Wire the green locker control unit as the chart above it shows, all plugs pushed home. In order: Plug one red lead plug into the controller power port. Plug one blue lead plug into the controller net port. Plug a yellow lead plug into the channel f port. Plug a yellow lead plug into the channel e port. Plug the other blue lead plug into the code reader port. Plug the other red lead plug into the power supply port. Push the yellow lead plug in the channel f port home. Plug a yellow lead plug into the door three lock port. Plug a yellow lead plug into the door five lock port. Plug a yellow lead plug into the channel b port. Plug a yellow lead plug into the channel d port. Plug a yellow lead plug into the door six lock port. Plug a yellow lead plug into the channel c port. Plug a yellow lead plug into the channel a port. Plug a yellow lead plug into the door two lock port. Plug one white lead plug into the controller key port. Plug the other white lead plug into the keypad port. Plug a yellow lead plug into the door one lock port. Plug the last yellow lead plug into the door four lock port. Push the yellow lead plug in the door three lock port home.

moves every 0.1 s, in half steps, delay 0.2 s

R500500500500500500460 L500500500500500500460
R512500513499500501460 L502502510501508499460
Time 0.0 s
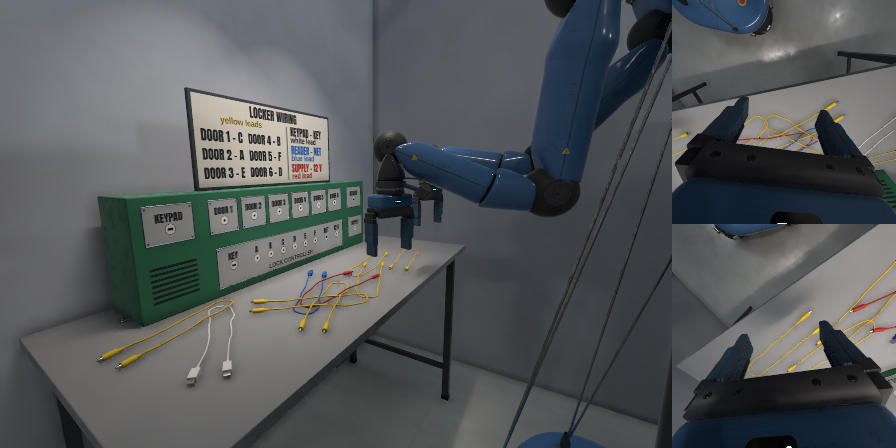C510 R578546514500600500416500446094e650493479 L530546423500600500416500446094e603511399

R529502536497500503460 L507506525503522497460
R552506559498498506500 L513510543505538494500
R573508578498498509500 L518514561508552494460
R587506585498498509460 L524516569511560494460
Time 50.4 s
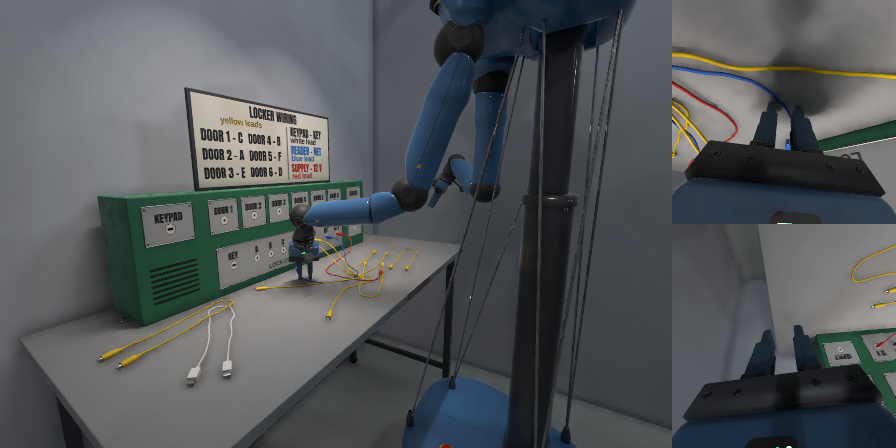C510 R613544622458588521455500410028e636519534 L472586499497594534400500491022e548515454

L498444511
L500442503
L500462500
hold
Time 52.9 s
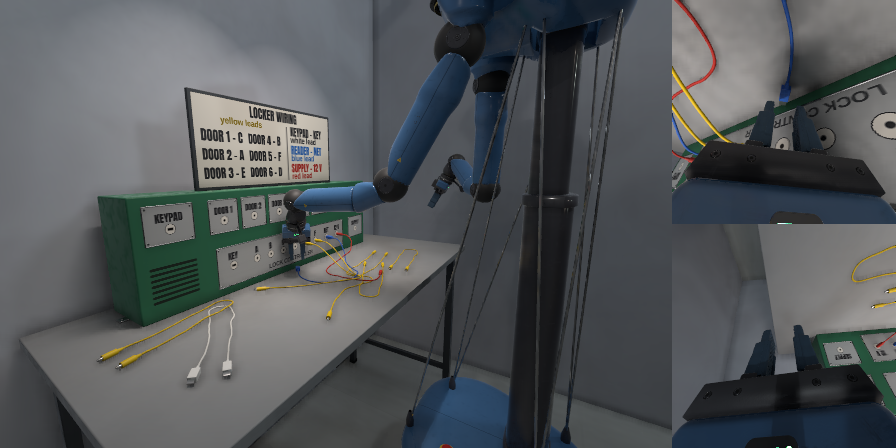C510 R613544622458588521455500410028e636519534 L463576520494592539401500484028e537509464

L499544501500498497500
L500536500
L500524500499500499500
L500514500499500499472
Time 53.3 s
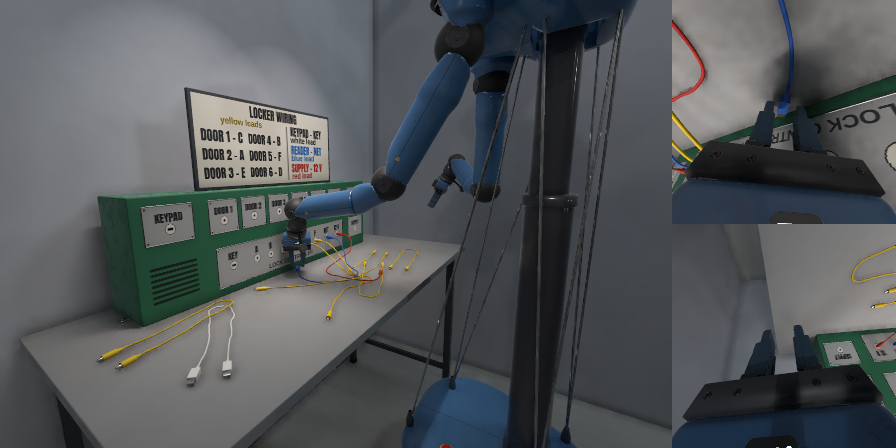C510 R613544622458588521455500410028e636519534 L463584520493592539401500483028e536508464

hold
hold
hold
hold
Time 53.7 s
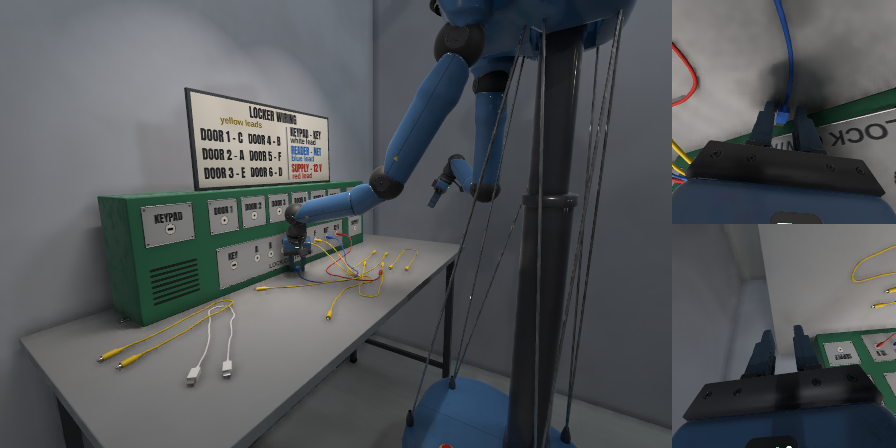C510 R613544622458588521455500410028e636519534 L462587520493592539401500483028e535508465

hold
hold
hold
hold
hold
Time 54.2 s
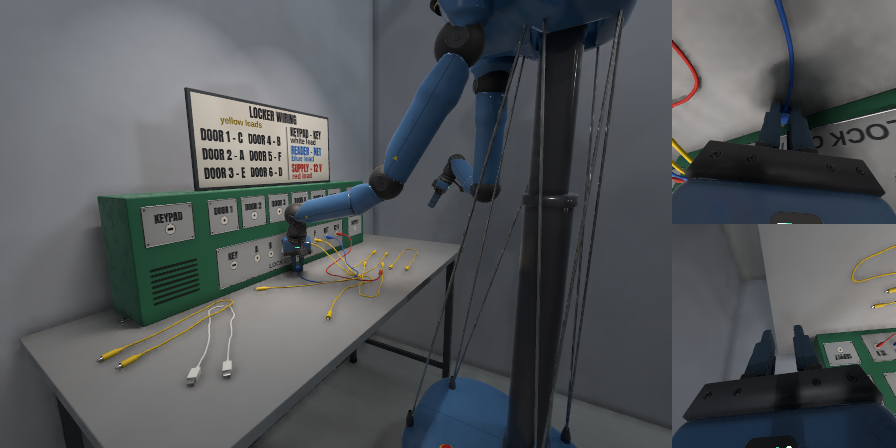C510 R613544622458588521455500410028e636519534 L463587520494592539401500483015e535508465

L511490491
L527476479
L552458463
L571442456
L582430474497494495500
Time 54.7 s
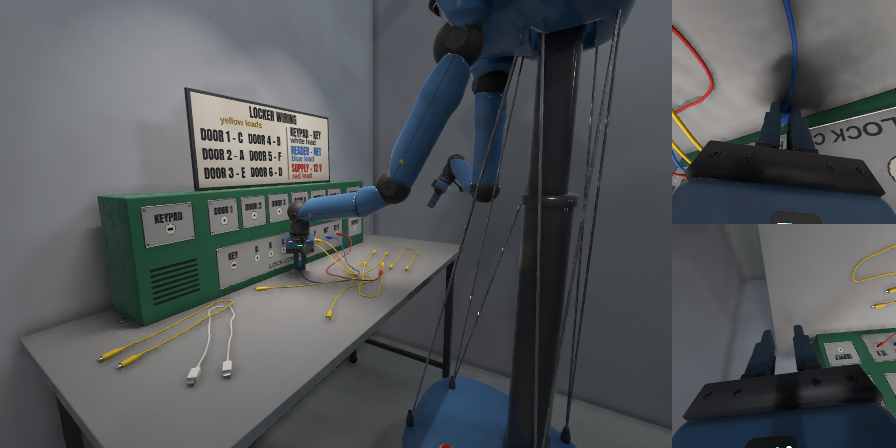C510 R612544622458588521455500410028e636519534 L467584517493592539401500483015e539510462

L584428505493488493500
L570438551488482492500
L554450590487478491500
L546454608487474494500
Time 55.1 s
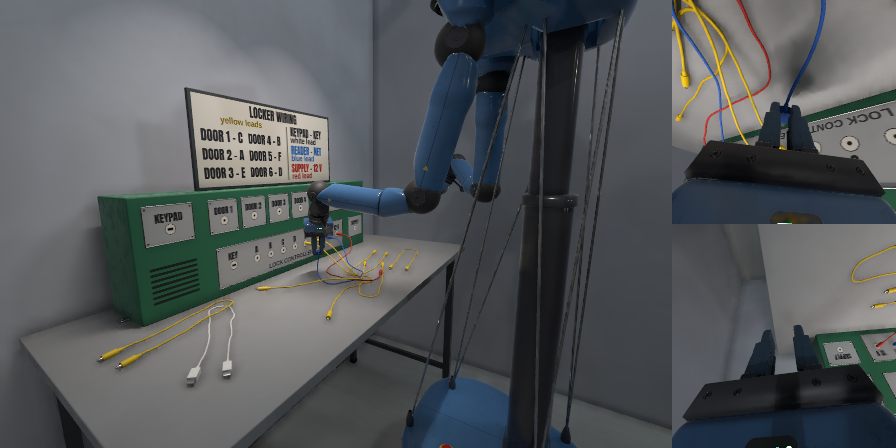C510 R613544621458588521455500410028e636519534 L484569515493594535403501476015e556517455

L548458609489472498500
L549458608493472499500
L549460608496472502500
L550460606497474503500
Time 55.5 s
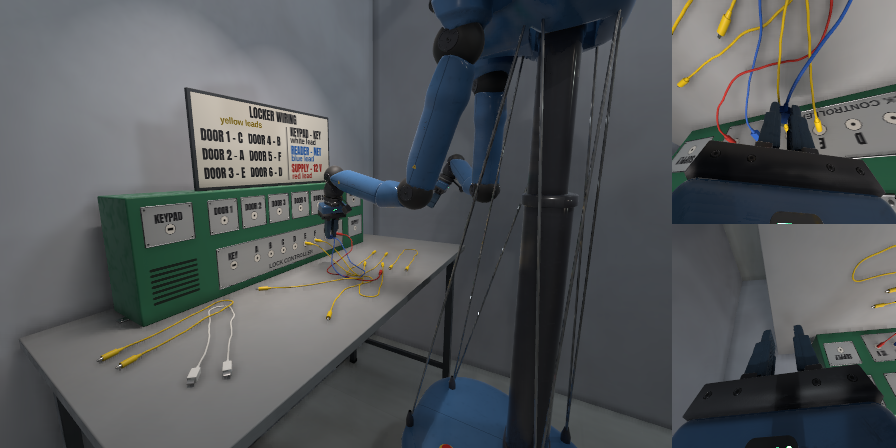C510 R613544622458588521455500411028e636519534 L496558541490597523411501455015e554514468

L552462607499474504500
L553462609503474505500
L557462607505476507500
L560460604506478505500
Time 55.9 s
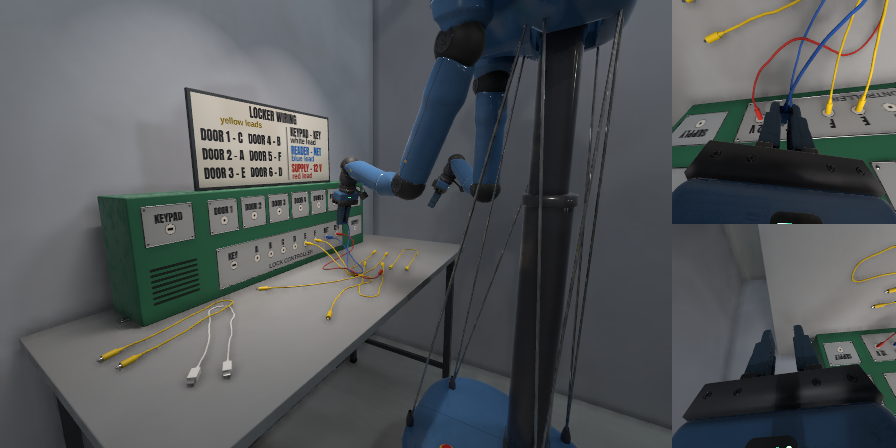C510 R613544622458588521455500411028e636519534 L506551562483597519421498439015e554510480

L563458601506478505500
L565456598507478507500
L567454597510480506500
L559456587512484505500
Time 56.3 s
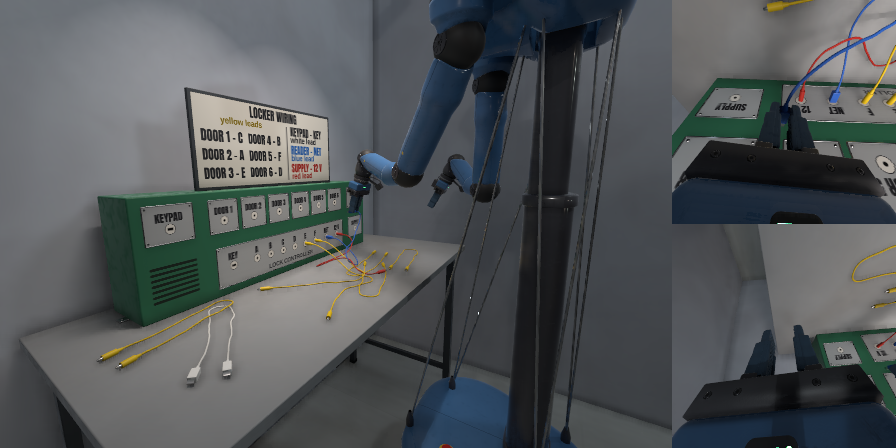C510 R613544622458588521455500411028e636519534 L519542585475595519433497426015e557501497

L544462577510486504500
L513474557506492502500
L488486538
L484496518
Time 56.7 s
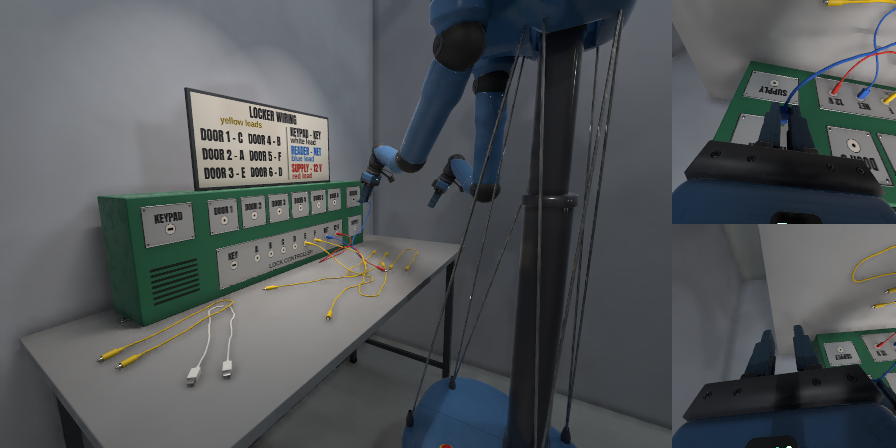C510 R613544622458588521455500411028e636519534 L530533604468592522442500418015e562490511

L492498506501500499500
hold
hold
hold
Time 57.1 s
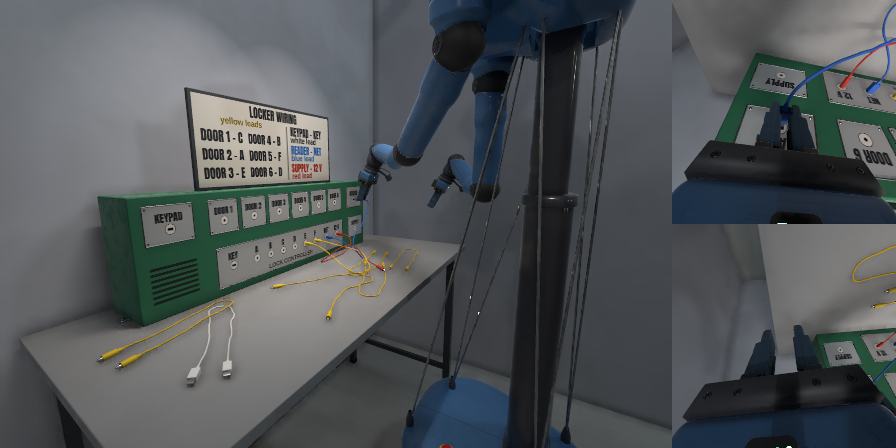C510 R613544622458588521455500410028e636519534 L528532608469592522443500418015e561484516

hold
hold
hold
hold
